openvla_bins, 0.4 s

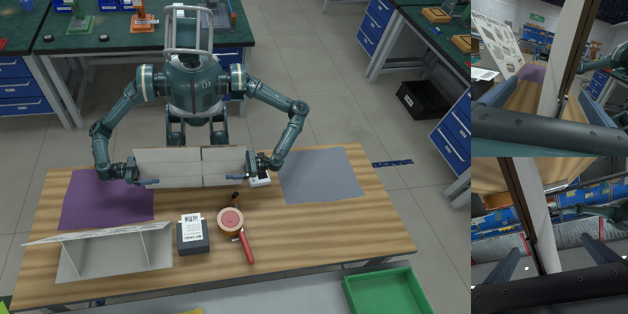R -326 50 1234, 99 -5 11, -10 -79 60, 110. L -34 34 1257, -99 4 -10, -9 -79 60, 110. Base. Camera 1167, 5 -61 -79

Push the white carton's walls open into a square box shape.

131 127 129 128 127 128 254 128 129 128 128 128 127 255 128 128 128
